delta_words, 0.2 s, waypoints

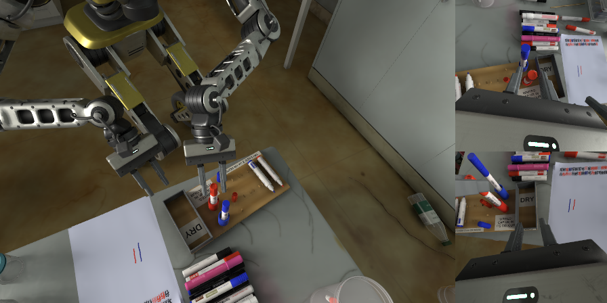R -151 559 246, 45 74 -49, -74 0 -67, 34. L -8 535 232, 12 75 -64, -98 0 -19, 34. Base. Camera 670, 4 85 53, 100 -4 0

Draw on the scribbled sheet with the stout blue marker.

L left 2 up 11 away 7 B500500500
